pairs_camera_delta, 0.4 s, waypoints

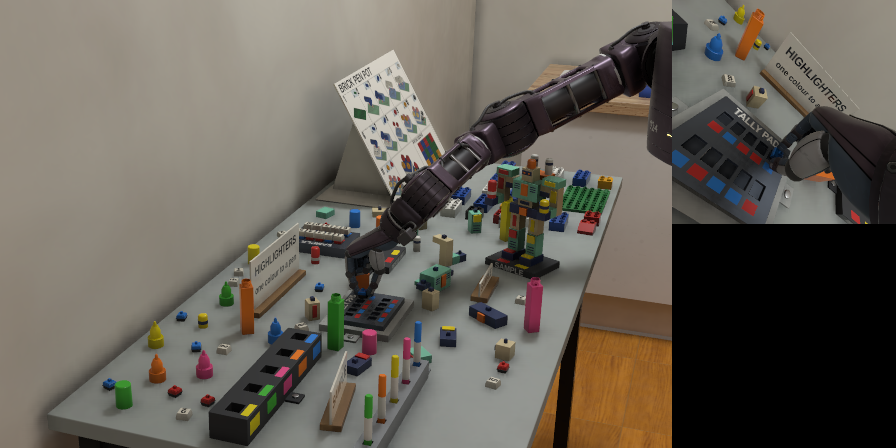R 47 110 1741, -1 94 35, -94 -13 31, 3, tips 13 28 104, 13 51 106, 5 38 53, -9 36 47, -18 35 43. Base. Camera 1519, 1 -94 -35

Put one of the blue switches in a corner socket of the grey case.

position x=+0 y=+0 z=+0 rotation rx=+0.0 ry=+0.4 rz=-0.4 grip=+13 thumb thumb_x=+0 thumb_y=-9 thumb_z=+0 index index_x=+0 index_y=+9 index_z=-1 middle middle_x=+0 middle_y=-3 middle_z=+4 ring ring_x=+0 ring_y=-1 ring_z=+4 little little_x=+1 little_y=-2 little_z=+3 | base forward=+0 left=+0 turn_left=+0.0
